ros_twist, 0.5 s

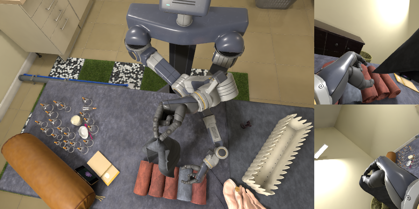R 557 -19 701, 97 -26 -3, -26 -97 0, 0, tips 15 41 123, 16 56 125, 7 45 63, -10 43 56, -22 42 51. L 633 91 143, 16 -90 -40, -98 -9 -20, 33, tips 15 -14 124, 15 -80 125, 6 -44 74, -10 -40 67, -21 -39 60. Camera 653 18 1135, -38 -13 -92, -16 99 -7

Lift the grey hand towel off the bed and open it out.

right_twist: {linear: {x: 0.000, y: 0.000, z: 0.029}, angular: {x: 0.00, y: 0.00, z: 0.00}}
right_gripper: {position: 0.000}
right_thumb: {thumb_x: 0.000, thumb_y: 0.000, thumb_z: 0.000}
right_index: {index_x: 0.000, index_y: 0.000, index_z: 0.000}
right_middle: {middle_x: 0.000, middle_y: 0.000, middle_z: 0.000}
right_ring: {ring_x: 0.000, ring_y: 0.000, ring_z: 0.000}
right_little: {little_x: 0.000, little_y: 0.000, little_z: 0.000}
left_twist: {linear: {x: 0.011, y: -0.035, z: 0.017}, angular: {x: -0.07, y: -0.29, z: -0.03}}
left_gripper: {position: 0.033}
left_thumb: {thumb_x: 0.000, thumb_y: 0.000, thumb_z: 0.000}
left_index: {index_x: 0.000, index_y: 0.000, index_z: 0.000}
left_middle: {middle_x: 0.000, middle_y: 0.000, middle_z: 0.000}
left_ring: {ring_x: 0.000, ring_y: 0.000, ring_z: 0.000}
left_little: {little_x: 0.000, little_y: 0.000, little_z: 0.000}
